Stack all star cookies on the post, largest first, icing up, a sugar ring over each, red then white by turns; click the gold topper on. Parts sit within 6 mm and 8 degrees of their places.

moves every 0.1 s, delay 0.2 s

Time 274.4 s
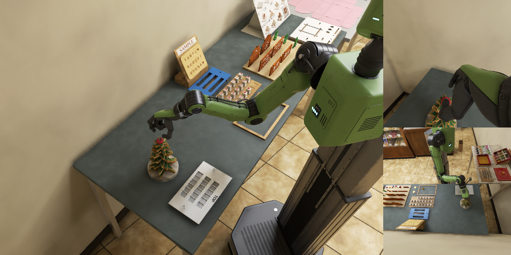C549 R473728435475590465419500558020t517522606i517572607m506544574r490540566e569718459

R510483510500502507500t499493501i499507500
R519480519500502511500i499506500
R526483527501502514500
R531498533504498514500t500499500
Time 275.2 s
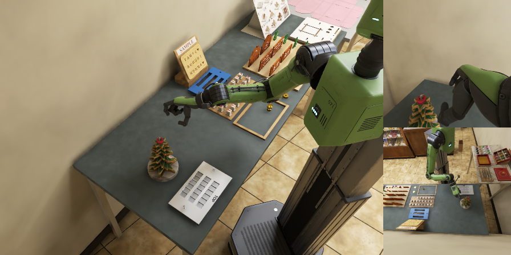C549 R488725453454583469420476555030t516516607i516578607m506544574r490540566e589715487

R529535529505483496500
R529534530504483493500
R529533532504484491500
R529532533503484490500
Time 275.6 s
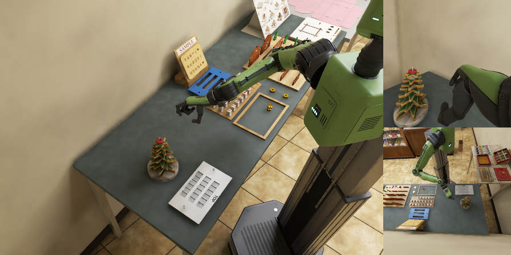C549 R501739466463587466409473532030t516516607i516578607m506544574r490540566e602693513

R530530533501484489500
R532527533500485489500
R534525533499487489500
R536522533497488490500
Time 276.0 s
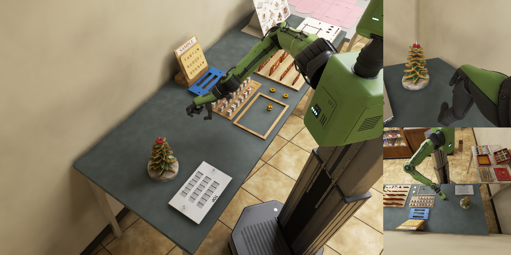C549 R517755482488592463401489506030t516516607i516578607m506544574r490540566e598668526

R539518534496489491500
R540515535495491492500
R541512535495493493500
R542510535494495495500
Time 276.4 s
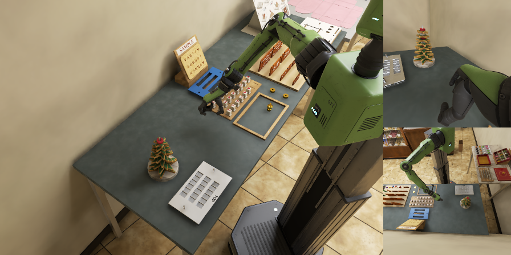C549 R532762495504591458400501491030t516516607i516578607m506544574r490540566e597663527

R543508534494497496500
R544506533495498498500
R544504532496499499500
R545502531498499500500
